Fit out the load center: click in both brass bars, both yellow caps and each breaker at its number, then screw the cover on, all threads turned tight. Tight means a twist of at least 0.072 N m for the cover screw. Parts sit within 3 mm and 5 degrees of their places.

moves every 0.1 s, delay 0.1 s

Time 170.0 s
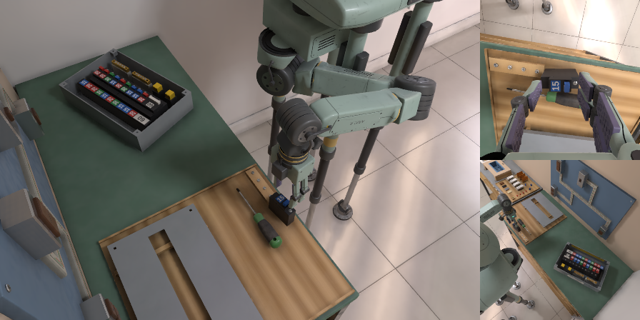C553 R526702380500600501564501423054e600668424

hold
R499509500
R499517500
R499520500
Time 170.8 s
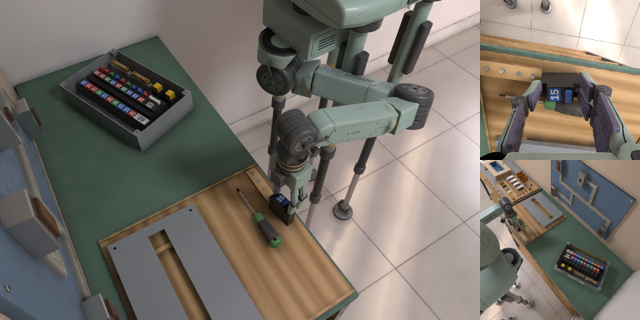C553 R525710380500600500564500423054e601675423

R500500500500500500476
hold
hold
hold
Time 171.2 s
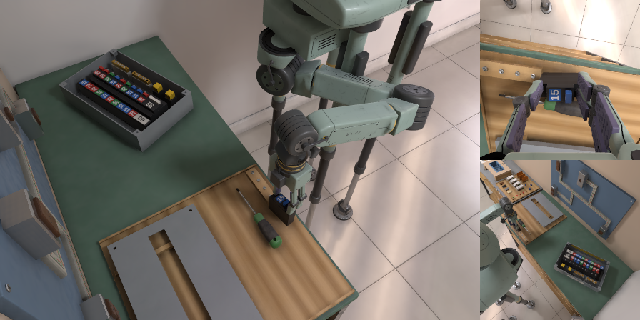C553 R525710381500600500564500423048e601675423

hold
hold
hold
hold
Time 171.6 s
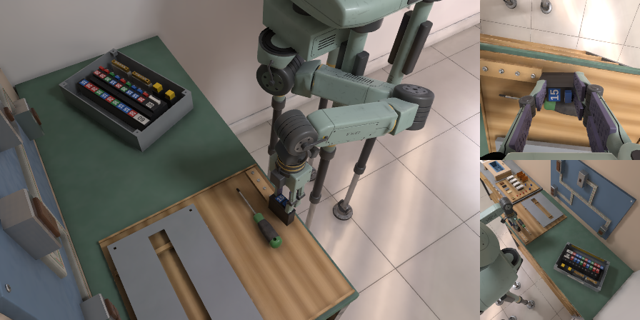C553 R525710381500600500564500423039e601675423

R500498501
R499490501e500488503
R497480503500499500500e498475505
R489468509500496501500e494464505
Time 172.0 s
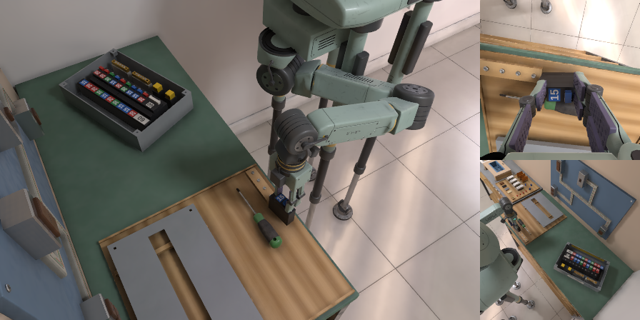C553 R525709381500600500564500423039e601673423

R479460518500493501500e489462501
R470462525500490500500e484463496
R464470529500488500500e481468492
R461477532500487500500e479476486
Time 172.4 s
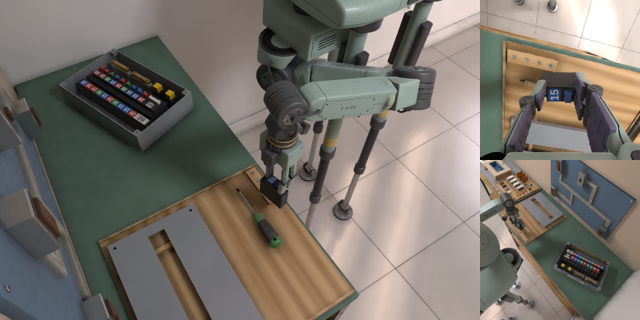C553 R518695387500600500571500429039e597658424

R459482535501486501500e476487478
R457486536501485501500e471493472
R456489536500485501500e465498466
R457492535500486500500e462495468
